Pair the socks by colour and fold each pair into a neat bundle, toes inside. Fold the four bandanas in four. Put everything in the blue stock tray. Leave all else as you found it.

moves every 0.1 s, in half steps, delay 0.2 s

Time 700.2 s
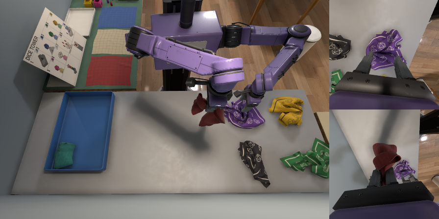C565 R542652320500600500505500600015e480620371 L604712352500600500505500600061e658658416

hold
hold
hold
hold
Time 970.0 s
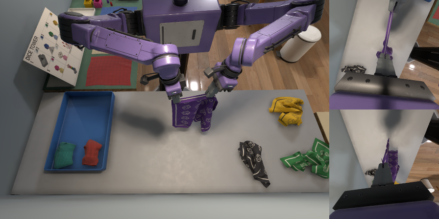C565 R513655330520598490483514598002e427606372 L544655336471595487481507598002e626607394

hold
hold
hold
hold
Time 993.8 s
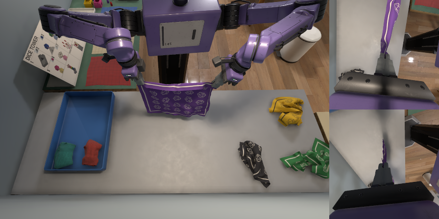C565 R476655351518598499505500600002e398616396 L551655347466594502505500600003e633611400

hold
hold
hold
R500512500 L500512500
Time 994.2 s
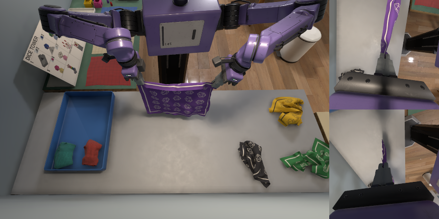C565 R476655351518598499505500600002e398616396 L551655347466594502505500600003e633611400

R500524500499500503500 L502524499
R499544498501500504500 L502544499
R498556497500500507500 L503554498
R497562495 L504562495
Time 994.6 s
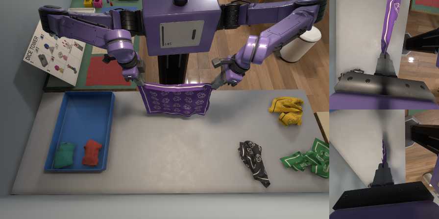C565 R476658351516599499505500600002e397617396 L551658347466594502505500600003e634612400

R499562491 L503562491
R497560482e497524485 L502560482
R499556471 L499556471
R496552456 L496552456
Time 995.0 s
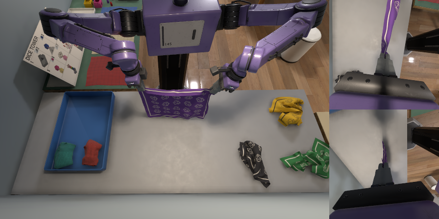C565 R476668349514599499505500600002e397619394 L552668346466594502505500600003e635615398

R497550443 L497550443499500498500
R496548435 L496548435
R496544427 L497546429
R496542425 L496544425499500498500
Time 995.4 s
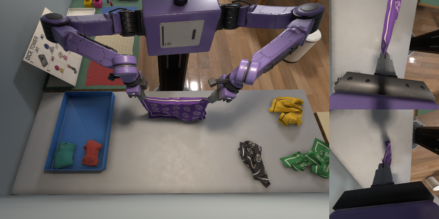C565 R476677341514599500505499600002e399621389 L551676337467594502505500600003e632617393

R497542422 L496544425499500496500
R496544425e526514460 L496544425
R496544427 L496546427
R497546432 L497546432499500498500
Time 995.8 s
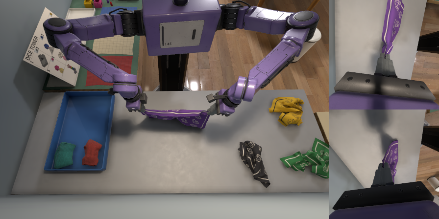C565 R475684329514599500505499600002e403622383 L551684325469595502505499600003e625620385

R497546436 L497546436496500498500
R498546438496500501500 L498546438
R498546438 L497546439496500498500
R497546436494500502500 L497546439496498498500
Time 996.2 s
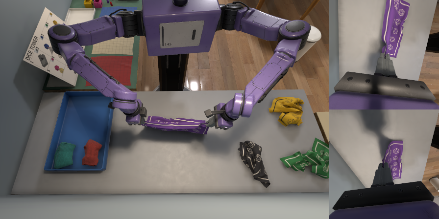C565 R474692318514599500505500600002e408624377 L550691314470595502505500600003e619624378

R497546436495502503500 L496546437493498497500
R497546436495502503500e530524467 L497546436
R498544438492502503500 L498546438493500497500
R498542441492500503500 L498544441493500497500
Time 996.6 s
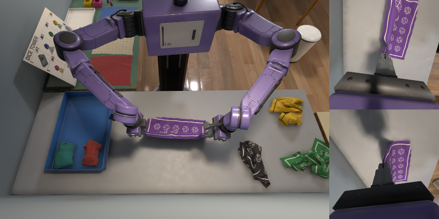C565 R474699308512599497505502600002e413627371 L550699304471596499505502600003e612629373

R497540443492500503500 L496542445492500498500
R497532453 L497534453
R498526462494500502500 L498526465494498499500
L500514478
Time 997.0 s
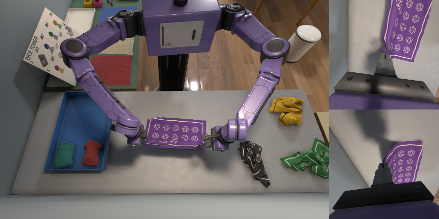C565 R473706299511599494505505600002e418631366 L549706295472596497505505600003e605635368

R499506488 L500506490
R501500497 L501502497
hold
hold
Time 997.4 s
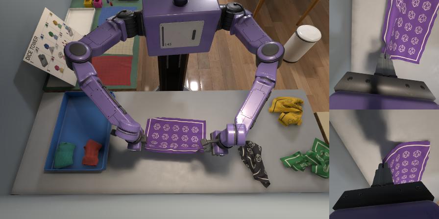C565 R473708296510599492505507600002e419632365 L549708292472596495504506600003e602636367

R500500500
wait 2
R500500493 L499498496498500501500
R500500486 L500498490
R501500473498498501500 L500500483497500499500
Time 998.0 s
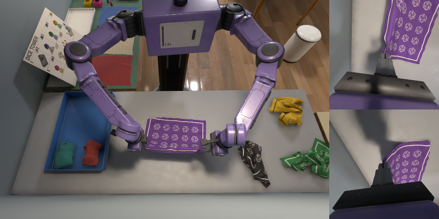C565 R473708296510599492505507600002e419632365 L549708292472596495504507600003e603637367

R500502466497498499500 L501500480497500499500
R500502461496496501500 L501500477496500501500
R500502461494496499500 L501500477496500501500
R500500466 L502500479496500501500
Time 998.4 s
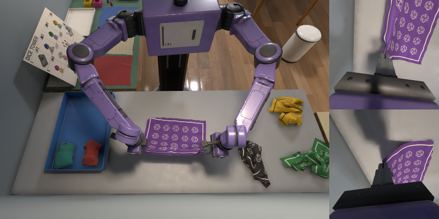C565 R473708291510599492504508600002e422633363 L549708289472596493504508600003e600638367

R501500473496498501500 L500500483
R500500483
R500500490
hold
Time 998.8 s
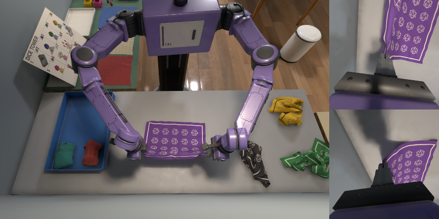C565 R473709286510599490502510599002e425634361 L549708286472596492504510599003e598639366

hold
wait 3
R501500512e487504506 L502500506497500499500
R503500525497502499500 L504500517
R505500543496502501500 L506502530494498499500
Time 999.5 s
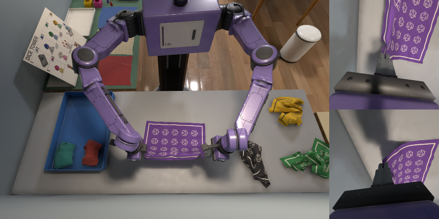C565 R473709285510599489502511599002e425634361 L549708286472596492504510599003e598639366

R508502553493504500500 L509502540493498497500
R510504564493504500500 L509506548491498497500
R511508568490504500500 L509508552491500497500
R506512569490504500500 L507512556489498498500
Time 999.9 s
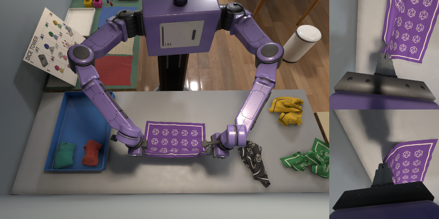C565 R474709292510599486504514599002e420632365 L550709290473596488503513599003e606636369

R505514567488504501500e457496532 L505514557489498498500e549474529
R504518565488502501500 L505520557486498497500
R506522564486502500500 L504524558486498497500
R504530563486500500500 L502532559484498499500
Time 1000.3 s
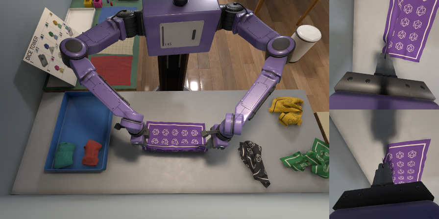C565 R475711303509597480506520598002e413631370 L551711299475595482502520598003e614632373

R505538560483500500500 L502538559484498499500
R504544558483500500500 L501544558483498500500
R503550554481502501500 L503548557482498498500
R502552552481502501500e482528513 L503552554482498498500
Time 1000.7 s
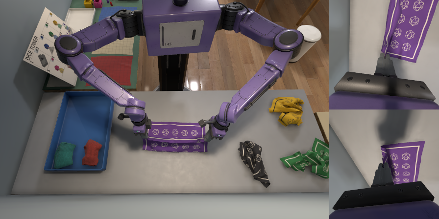C565 R476716313509595471506528596002e408632374 L552716309476593473501528596003e620630377

R503554549481502501500 L502554552482498498500
R501554548480500502500 L503554549482498498500
R502556545480500502500 L501554548481498496500
R502556542480500502500 L501554543479496495500
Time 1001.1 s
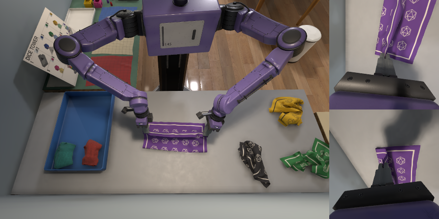C565 R476724321508592461507538592002e405636376 L552724317477590463501538592003e623632379

R503558539480502502500 L501558540479496495500
R503556537479502505500 L502556535479496495500
R503554532481502504500 L502554530479496495500
R501546526483502504500 L500546524482498495500
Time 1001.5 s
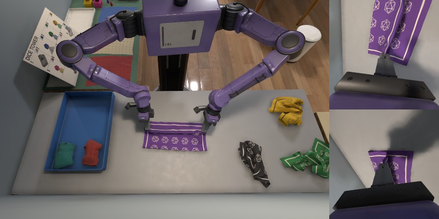C565 R477734328506587451507548587002e405642375 L553734324481586453500548588003e625638379

R501536519487500502500 L501536519485498496500
R501522512491500501500 L499522513
hold
R499504503
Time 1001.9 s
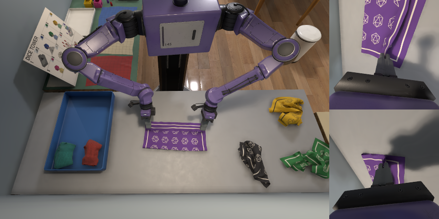C565 R477741332504582443506556582002e407648373 L553741328484582445500556583003e625644379

hold
hold
hold
R499498498500500500510 L501498497500500500505
R501498497 L499498496500500500509
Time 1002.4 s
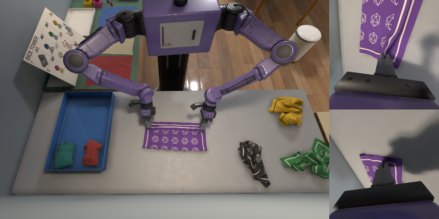C565 R477742332504582442506557582002e407648373 L553742329484581444500557582003e625645379

R499498496 L501498494
R501498494500500500506 L499498496500500500506
R501498494 L501498494
R501498494500500500506 L498498494500500500506
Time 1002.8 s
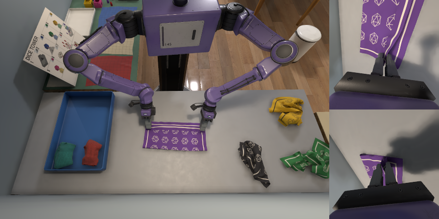C565 R477742332504582443506557582018e407648373 L553742328484581444500557582018e625645378

R499498496
R499498496 L499500496
hold
L501500497
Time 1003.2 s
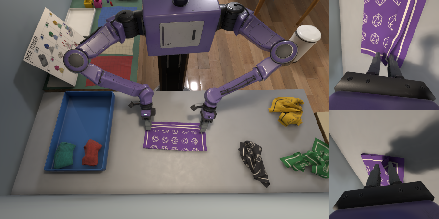C565 R477741331504582443506557582024e407648373 L553741327484581444500557582024e624644378

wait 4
R500500500
L501498502500500500503
R498494508 L503492508
R498484521501500502505 L505482518
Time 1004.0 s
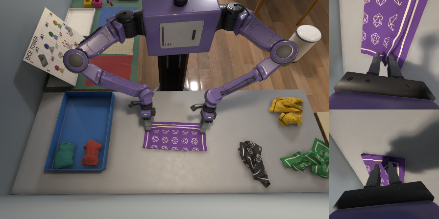C565 R477741331504582443506557582024e407647373 L553741327484581444500557582024e624644378

R497470534503500501500e480496521 L507470531504500499503
R496458544506500501505 L510460542507500500508
R497450534510498500500 L507452541510498500500
R498448521513496501506 L503448537513496501506
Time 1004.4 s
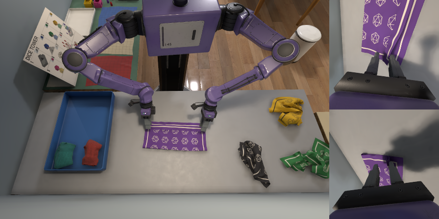C565 R477739334504582443506556582034e405647376 L554738330484582445500556583035e626641380

R499448506518488502500 L499446527518490502500
R500448500524480503506 L498448521523484501506e501458509
R501450497528474502500 L494450516527476501500
R503454498530468501504 L490454514530472501503
